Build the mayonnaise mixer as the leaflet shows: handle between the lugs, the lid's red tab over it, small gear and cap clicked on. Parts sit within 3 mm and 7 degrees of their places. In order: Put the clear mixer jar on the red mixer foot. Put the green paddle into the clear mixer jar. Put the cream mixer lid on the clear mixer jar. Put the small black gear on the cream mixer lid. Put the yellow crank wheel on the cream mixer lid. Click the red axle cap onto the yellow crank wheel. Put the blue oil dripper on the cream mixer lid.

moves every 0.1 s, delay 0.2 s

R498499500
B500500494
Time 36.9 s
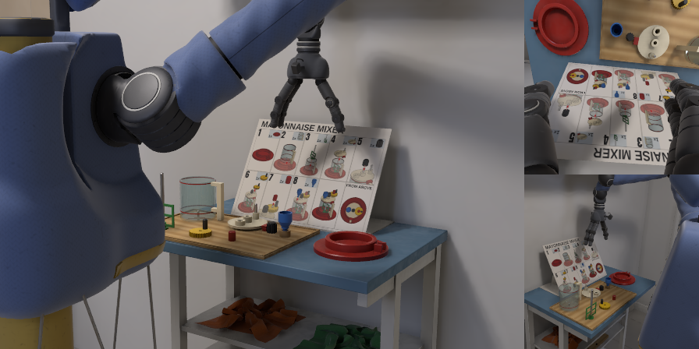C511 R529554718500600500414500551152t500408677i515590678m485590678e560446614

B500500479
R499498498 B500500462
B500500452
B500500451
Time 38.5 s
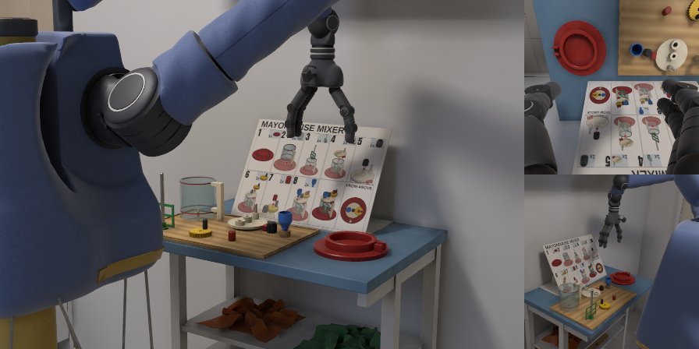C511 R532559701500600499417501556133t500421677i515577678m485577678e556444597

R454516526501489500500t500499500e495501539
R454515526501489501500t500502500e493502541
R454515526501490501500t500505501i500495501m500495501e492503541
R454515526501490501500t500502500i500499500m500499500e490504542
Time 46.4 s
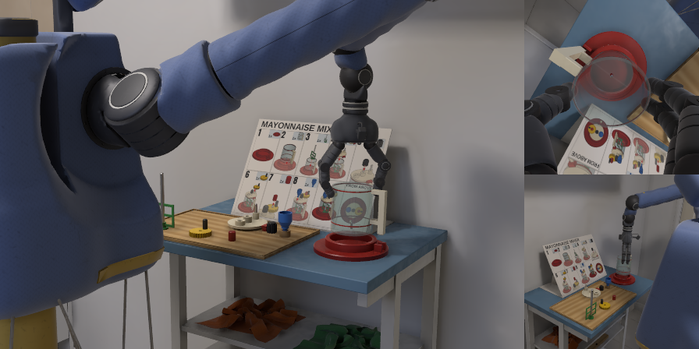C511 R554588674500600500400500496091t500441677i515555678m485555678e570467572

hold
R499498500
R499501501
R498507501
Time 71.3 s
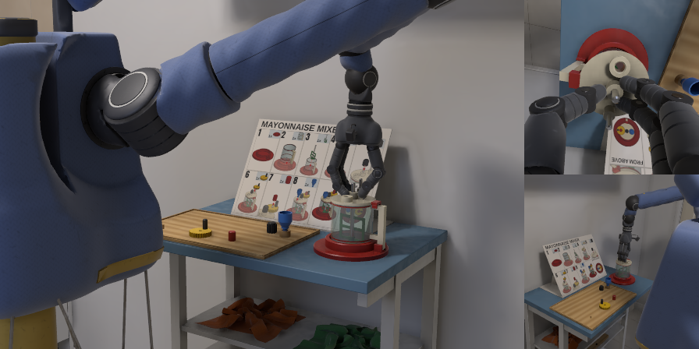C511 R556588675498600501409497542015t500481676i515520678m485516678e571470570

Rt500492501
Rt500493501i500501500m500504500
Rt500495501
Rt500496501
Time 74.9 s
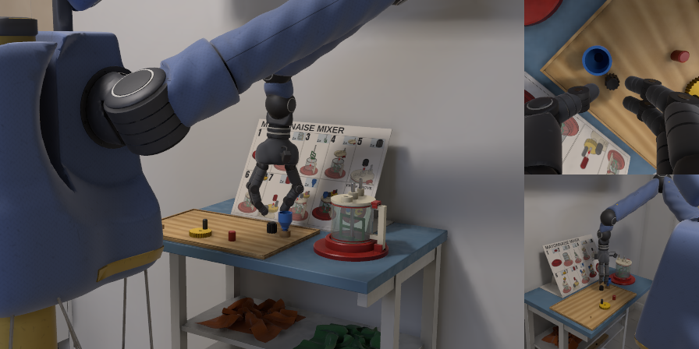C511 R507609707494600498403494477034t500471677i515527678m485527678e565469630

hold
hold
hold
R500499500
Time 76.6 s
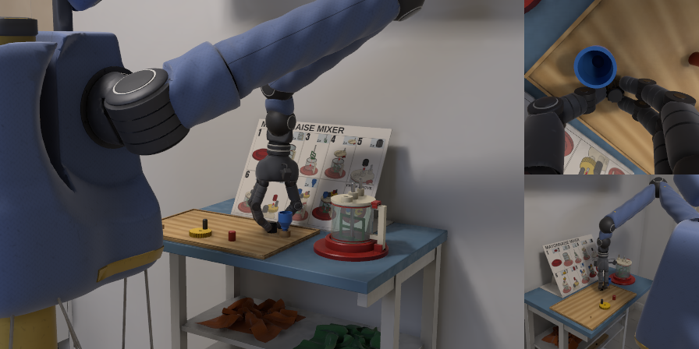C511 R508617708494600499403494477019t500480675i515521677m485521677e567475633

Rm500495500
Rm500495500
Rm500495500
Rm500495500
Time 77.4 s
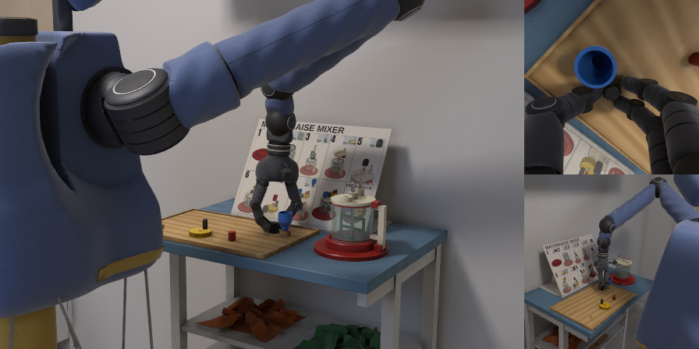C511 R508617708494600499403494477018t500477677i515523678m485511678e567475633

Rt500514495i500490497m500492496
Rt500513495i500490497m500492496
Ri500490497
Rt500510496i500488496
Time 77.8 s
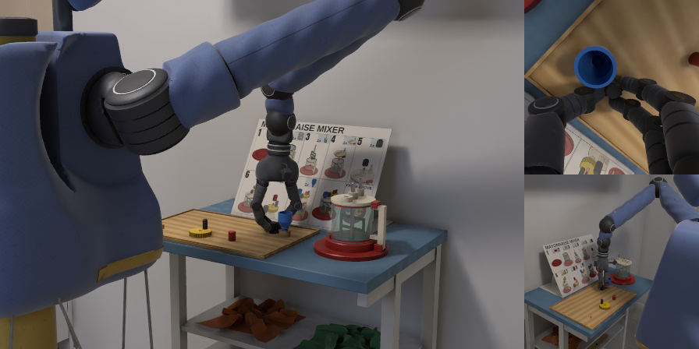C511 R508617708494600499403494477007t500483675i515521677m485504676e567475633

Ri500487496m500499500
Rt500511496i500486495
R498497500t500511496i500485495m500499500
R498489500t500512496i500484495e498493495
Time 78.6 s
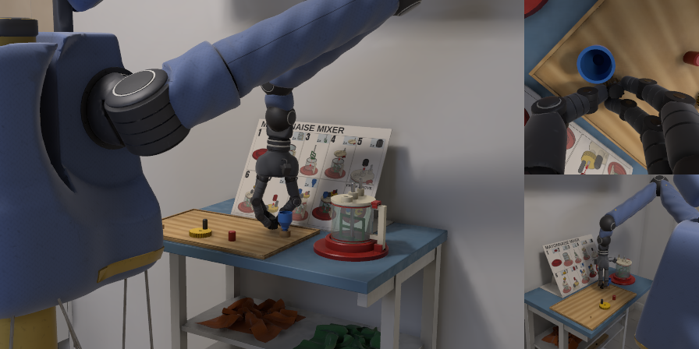C511 R508609707494600499403494477003t500485675i515521678m485500674e565469629

R511454492499504501500t500517493i500478492m500492496e496479468
R518456488499506501500t500519491i500476491m500492496
R524460484498507500500t500521490i500475490m500491495
R529465480498508500500i500474489
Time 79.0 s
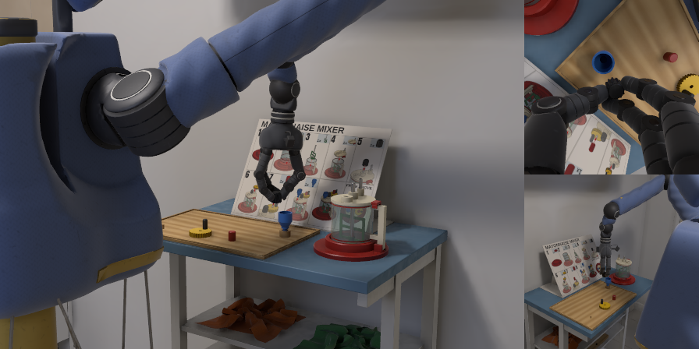C511 R512592705493600499402493481001t500486675i515521678m485496673e563459614

R533470478498510500500e502494458
R536476476497511501500e502497460
R538481475497511500500e503501463
R539486474497511500500e504505464
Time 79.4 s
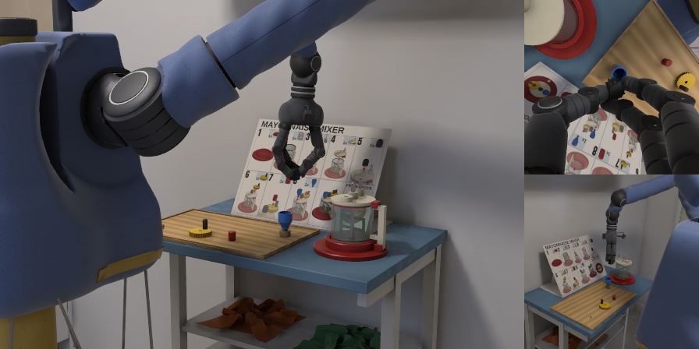C511 R528577694492600498400492497000t500486675i515521678m485495672e564456596

R539490473497512500500e504507466
R541494473497512500500e505510468
R540499473497511500500e505511472
R532504478498509499500
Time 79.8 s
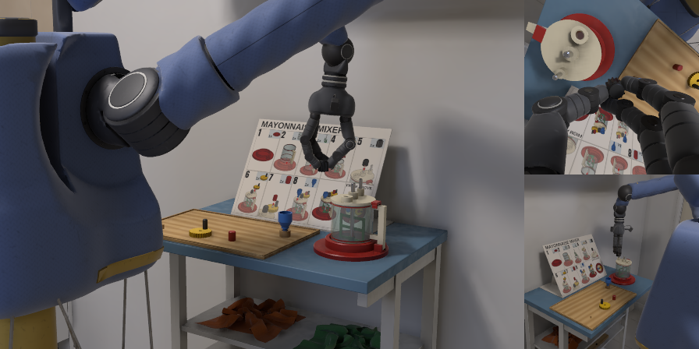C511 R543572684490599497401491512000t500486675i515521678m485495672e566459580

R521507485498507499500
R510505493
hold
R499499500
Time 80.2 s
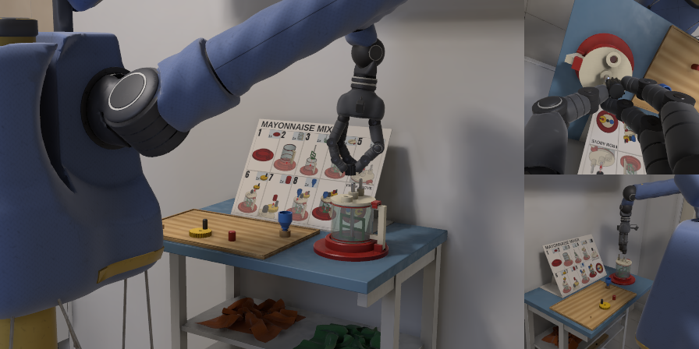C511 R556575676489599495404491525000t500486675i515521678m485495672e568463573

hold
hold
hold
R499502500501500501500i500473489
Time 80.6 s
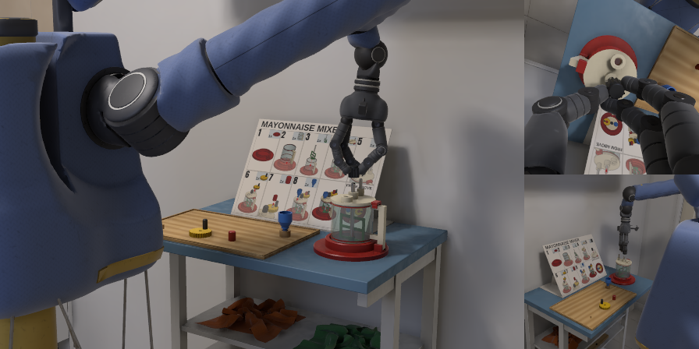C511 R556575676490599495403491524000t500486675i515521678m485495672e568463573

R500506500501500503500
R500510499
R499512500500501502500
R499513500
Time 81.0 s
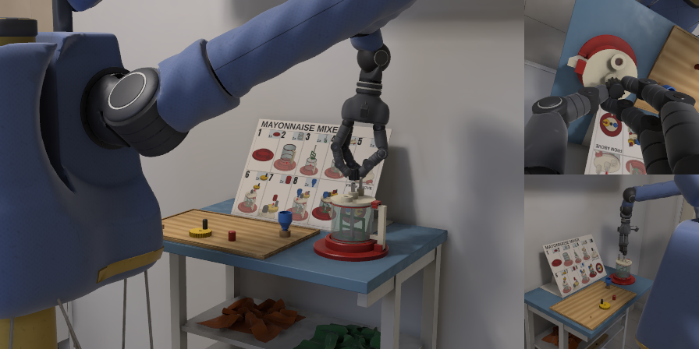C511 R556579676487599496404488524000t500486675i515521678m485495672e569465573

R499512500501500500500e503506500
R498510500e502504500
R498508500e503506501
R499507500
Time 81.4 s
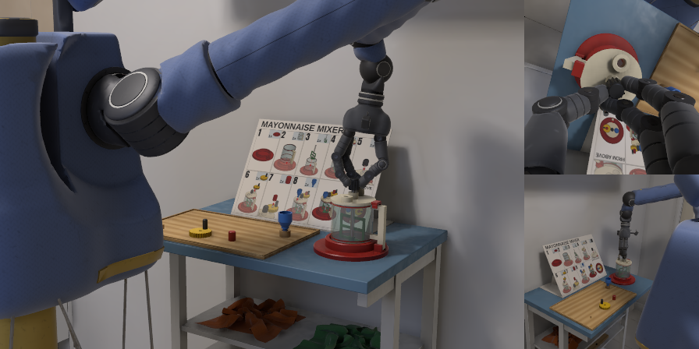C511 R556584676486599496404487525000t500486675i515521678m485495672e570468573

R499509500
R499509499
Rt500522489i500476491
hold
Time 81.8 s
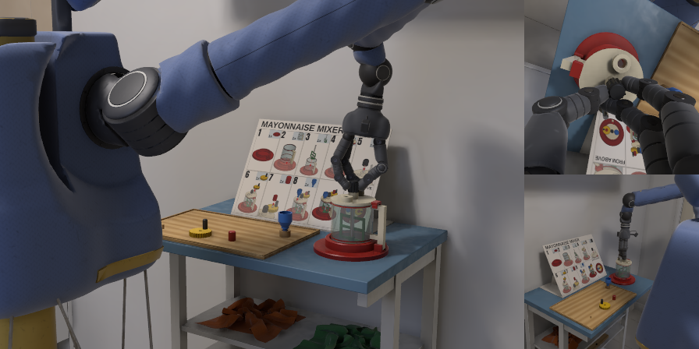C511 R556585676486599496404487525000t500487674i515522677m485494672e571468573

hold
R499503500
R499500500
R498497499
R498494499
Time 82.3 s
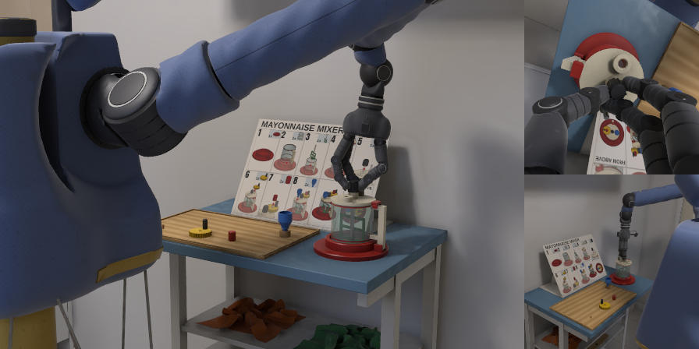C511 R557584676485599496404487525000t500487674i515523678m485495672e571469573

hold
R498496500
hold
hold
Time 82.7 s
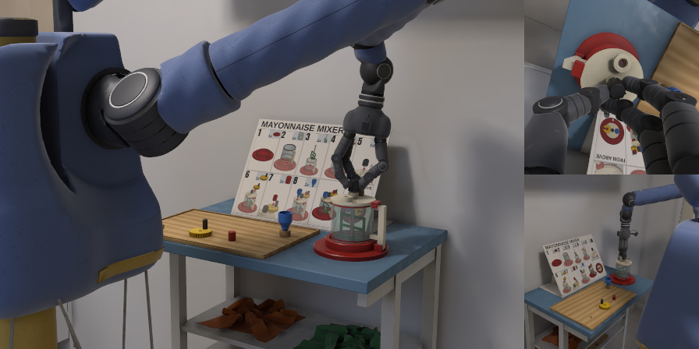C511 R557583676486599497404487525000t500487674i515523678m485495672e570468573

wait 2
R498498499
hold
R498498500
hold
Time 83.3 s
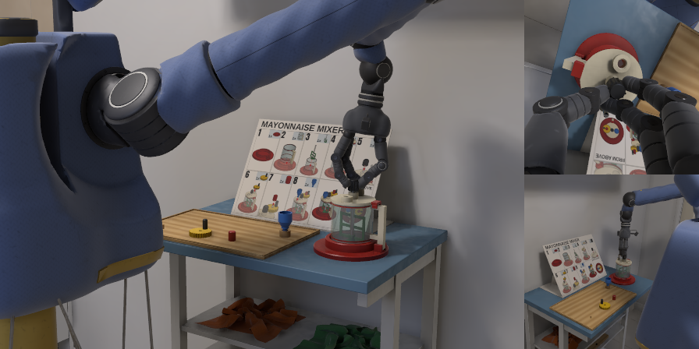C511 R556583676486599497404487525000t500487674i515523678m485495672e570468572

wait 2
R498502500
R498505500
R499504500
Rt500516492i500481494m500494497
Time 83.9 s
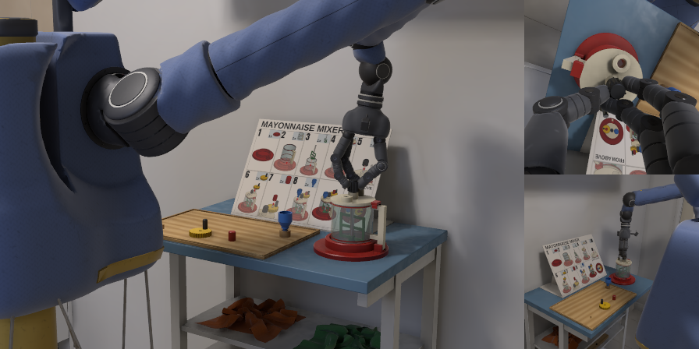C511 R556584676486599497404487525000t500487674i515523678m485495672e571469573

Rt500505498i500493499m500498499
R499500499t500499500i500501500m500501500
R499499499t500498500i500502500m500502500
Rt500497500i500503500m500504500
R498498500t500496500i500503500m500505501
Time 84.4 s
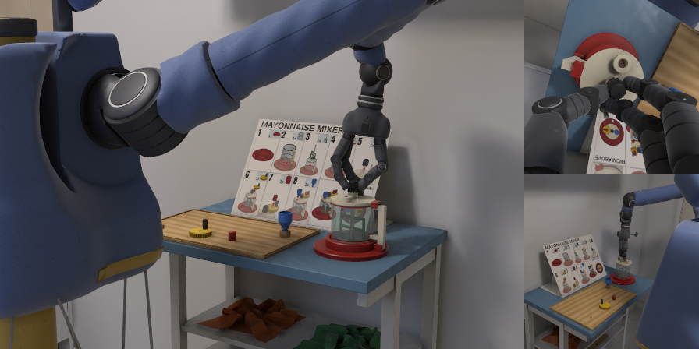C511 R556584676486599496404487525002t500486674i515525678m485495672e571469573

R498497500t500492501i500506499m500521504
Rt500493502i500504500m500523505
Rt500494502i500499500m500519504
Ri500496500m500511502
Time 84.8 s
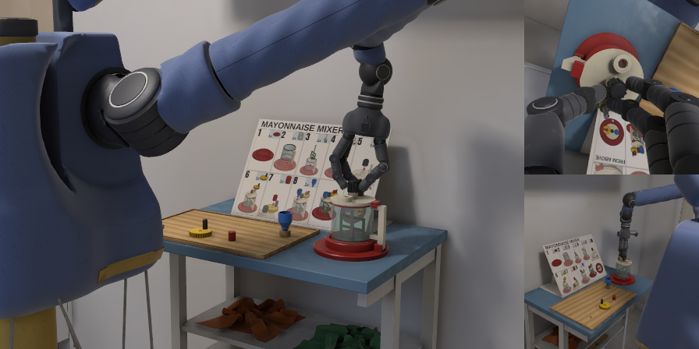C511 R556584676486599497404487525020t500479675i515530678m485512675e571469573

Ri500494500
R499497500i500496500m500503501
R498487500
R497477500e494490498
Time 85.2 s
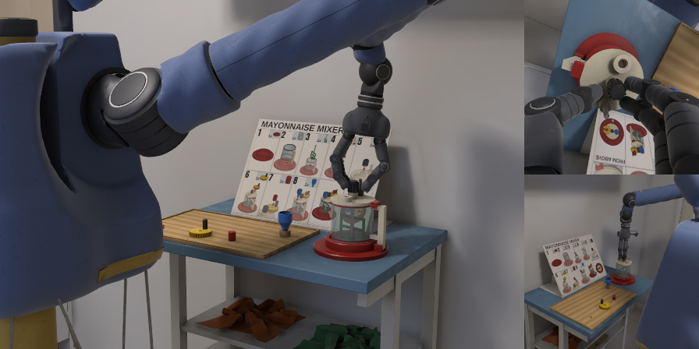C511 R556583676486599497404487525026t500476677i515525678m485523678e571469573

R491472502500501500500i500499500e492486499
R483474505500503499500
R468487510499506499500
R456500515500508500500
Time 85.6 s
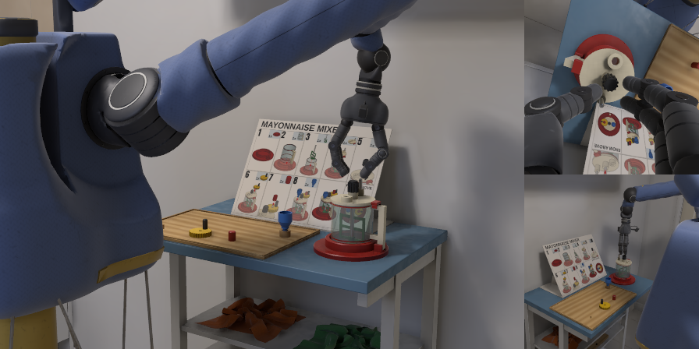C511 R553574677487599497404488527026t500476677i515524678m485524678e568463572

R450508517500509500500e502500520
R450512516500509500500e502499523
R450513515501509500500e502502525
R450515515501509500500e502503528
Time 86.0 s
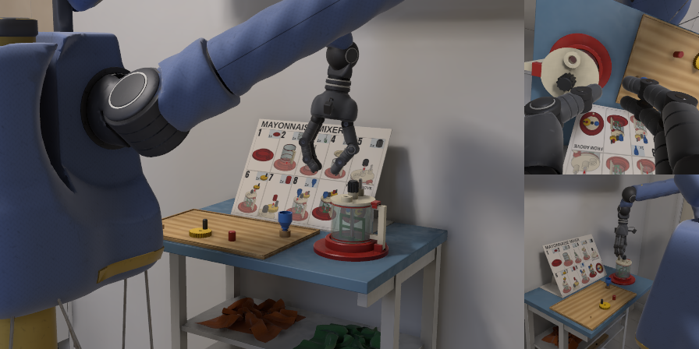C511 R533576683488599498408489539026t500475677i515524678m485524678e567461581

R451516515501509500500e502504532
R451517516501509500500e501504535
R451518516501509500500e499504539
R451519516501509500500e498505541
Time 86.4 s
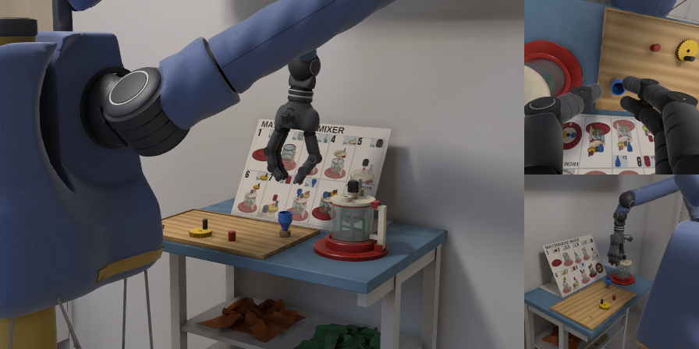C511 R510585691489599500415491552026t500475677i515524678m485524678e567460597

R451518516501509500500e497506544
R452519515501509500500e494506547
R452520515501509500500e492507550
R452521515501508500500e489509552
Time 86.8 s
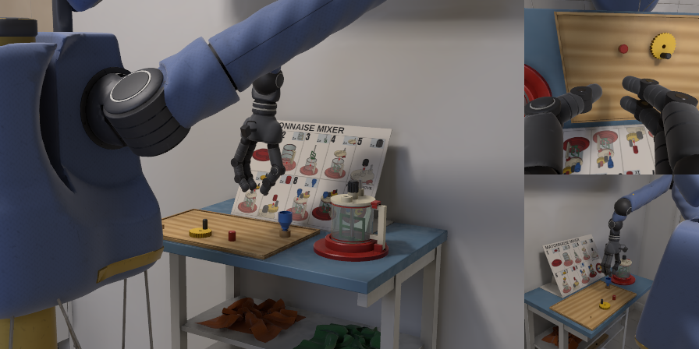C511 R489593698491600502423492563026t500475677i515524678m485524678e563461619

R453522515501508500500e486510553
R455523514501508500500e484512553
R463520512501507500500e487513544
R473517508501505500500e492513531
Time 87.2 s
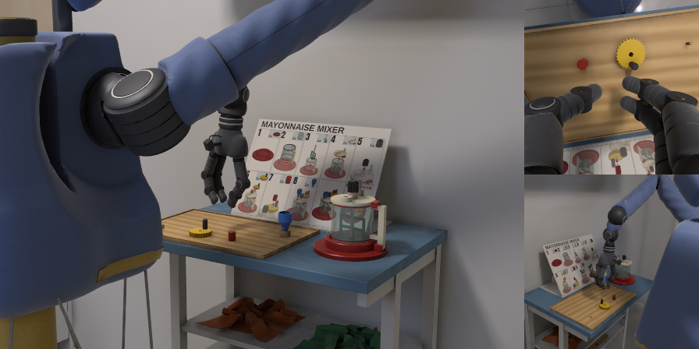C511 R472602703492600503430492571026t500475677i515524678m485524678e556463644

R486509504e498509514
R495502501e502505502
Re504503497
hold
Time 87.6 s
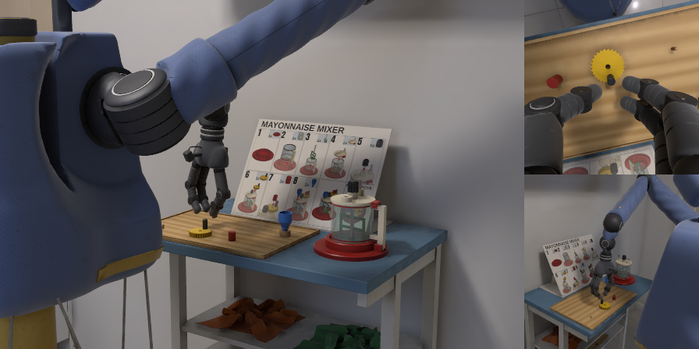C511 R465607706493600504433492574026t500475677i515524678m485524678e552466653

hold
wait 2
R499500501
hold
hold
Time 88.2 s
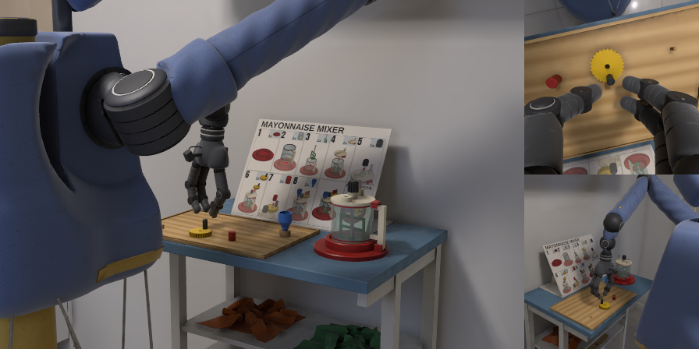C511 R465607706492600505433491574026t500475677i515524678m485524678e552466653

hold
R499507499
R499515499t500504500i500496500m500496500
R499517499i500495500m500495500
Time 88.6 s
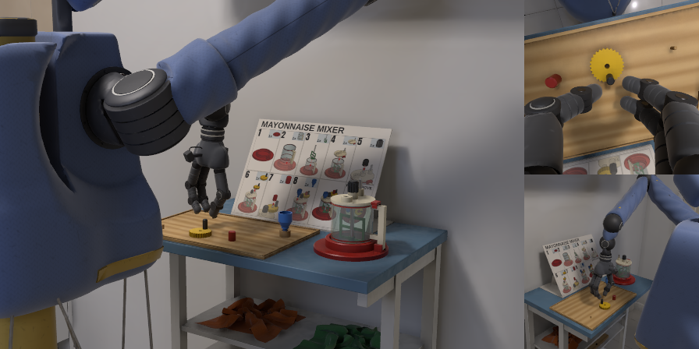C511 R465609706492600505433491574026t500476677i515524678m485523678e553468654

R499514500500501500500t500501500i500499500m500499500e503511506
R499508499t500505499i500496499m500496499
Rt500501500i500499500m500499500
Rt500505498i500496499m500496499
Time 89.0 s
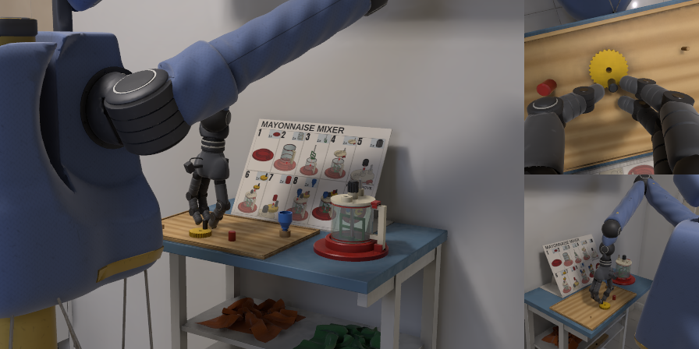C511 R466614705492600504434491575019t500479676i515520678m485520678e553472657

Rt500502500i500498500m500498500
Rt500503501i500496501m500496501
Rt500502501i500496501m500497501
Rt500504500i500495500m500496500
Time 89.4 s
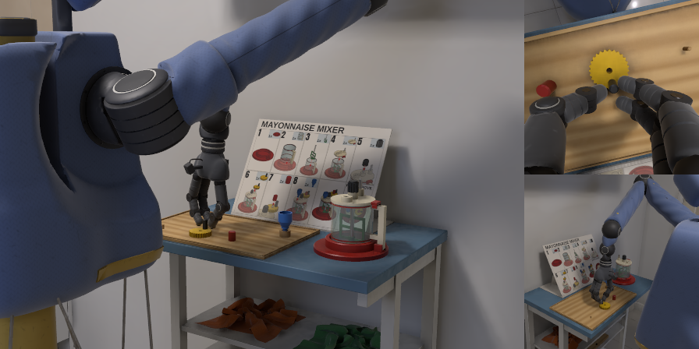C511 R466614705492600505434491575010t500483676i515516678m485516678e553472657

Rt500505500i500494500m500494500
Rt500499500i500499499
Rt500499500m500495500
Rt500504498i500495498m500498499
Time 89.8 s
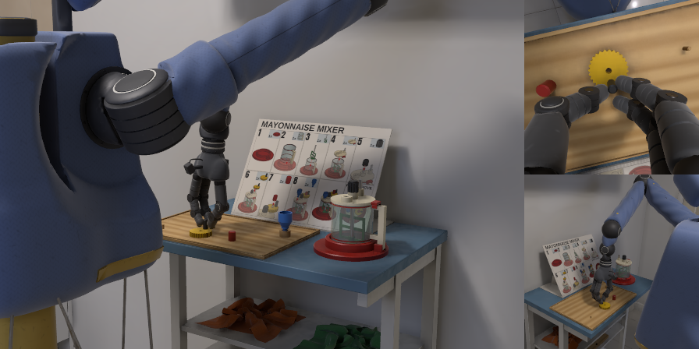C511 R466614705492600505434491575005t500485677i515514679m485511678e553472657

Rt500511496i500490497m500495497
Rt500516493i500486495m500491495
Rt500516493i500485494m500491496
Ri500484494
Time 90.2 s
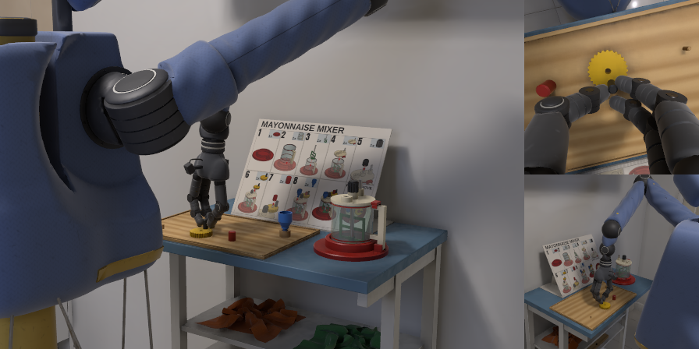C511 R466614705492600505434491575000t500488676i515514679m485503675e553472657

hold
hold
R498488500i500483493
R501476500
R513470497e508482469
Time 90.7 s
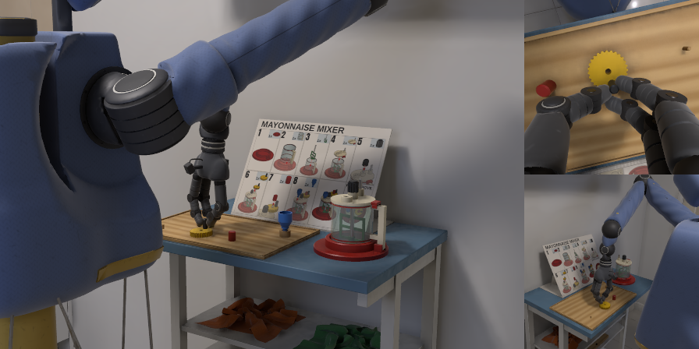C511 R465614705492600504434491575000t500489675i515514679m485502674e553471656

R527469494e515483455
R538470492500499501500e519488445
R544472492e520492442
R546474492e518494443
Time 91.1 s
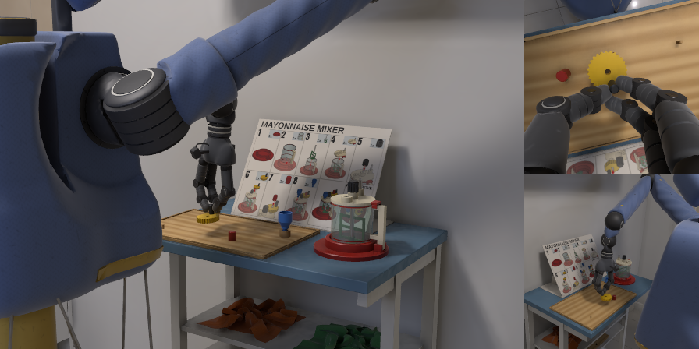C511 R474601704492600505434491574000t500489675i515514679m485502674e558463638

R545474492e515496446
R545475492500500500500e511498449
R546476492e509499451
R547476492e507500455
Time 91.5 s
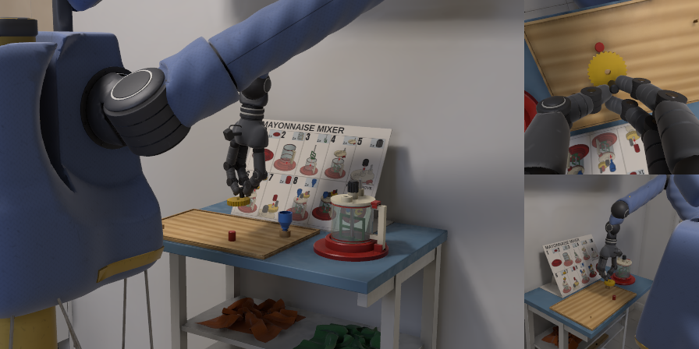C511 R494590700490599505433490574000t500489675i515514679m485502674e565461614

R547477491e506501458
R548478492e504501462
R548479492500500500500e503503465
R548479492e502502468
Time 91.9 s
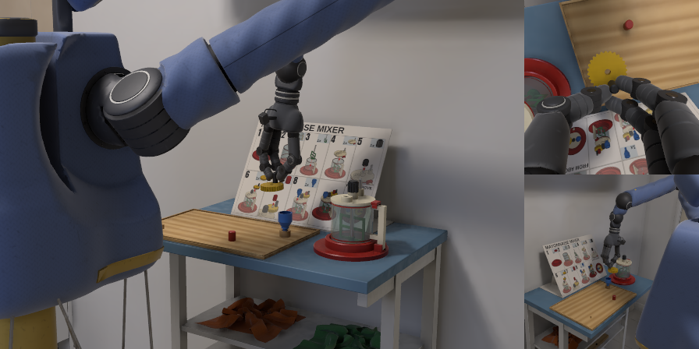C511 R518579696490599506433489574000t500489675i515514679m485502674e567461594

R549480491e501502473
R549482492e500502477
R549485491e500503481
R551487492500499499500t500512495i500482493e500503484
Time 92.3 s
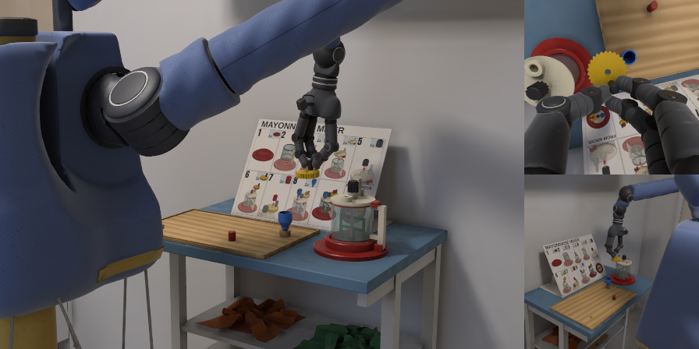C511 R540571692489599506434488574000t500489675i515514679m485502674e568462581

R549492492e501504488
R538502493e503507494
R524510496e505509499
R512509498e504506501
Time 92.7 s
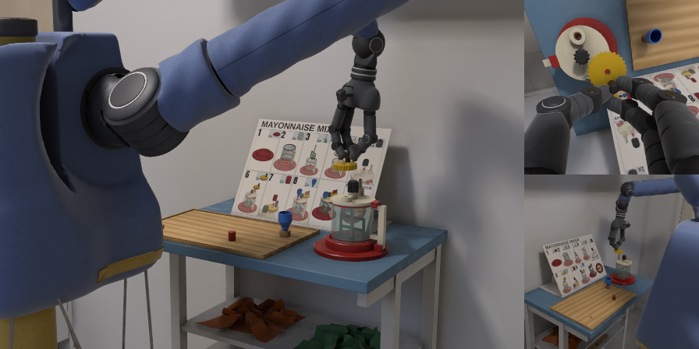C511 R559568689488599507433487573000t500489676i515514679m485502674e569464574

hold
hold
hold
hold
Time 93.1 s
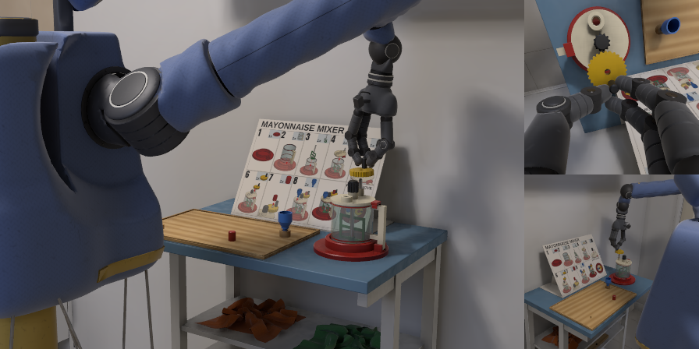C511 R564572688489599506433488573000t500489676i515514679m485502674e569465575

hold
R499501501499501502500
R499504501498502503500
R499507501
